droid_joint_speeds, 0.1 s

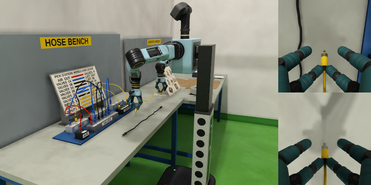R joints 87 67 -123 129 62 -70 -110, 323 -263 90, 0 -11 -99, -100 1 0, 40, tips 19 -28 131, 19 28 131, -19 10 131, -19 -9 131. L joints 87 66 -123 129 63 -70 -110, 324 261 90, 0 12 -99, 100 0 0, 40, tips 19 28 131, 19 -28 131, -19 -9 132, -19 9 131. Torso joints 838. Base. Camera -342 1557 574, 42 -87 -25, -90 -43 -2

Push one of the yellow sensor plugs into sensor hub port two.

[-0.04, 0.23, 0.06, -0.04, 0.29, 0.37, -0.38, 0.65, 0.000, 0.000, 0.000, 0.000, 0.000, 0.000, 0.000, 0.000, 0.000, 0.000, 0.000, 0.000, -0.03, 0.23, 0.06, -0.01, 0.23, 0.35, -0.34, 0.64, 0.000, 0.000, 0.000, 0.000, 0.000, 0.000, 0.000, 0.000, 0.000, 0.000, 0.000, 0.000, 0.000, 0.000, 0.000, 0.00]
